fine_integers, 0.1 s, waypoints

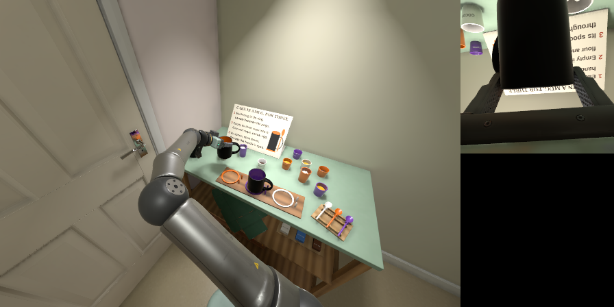R 707 160 200, 61 -61 -52, 71 71 0, 85. Camera 18 147 668, 78 -2 -63, -3 -100 0
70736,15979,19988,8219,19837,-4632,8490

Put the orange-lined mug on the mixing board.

66124,14207,18687,10002,19199,-5641,7448
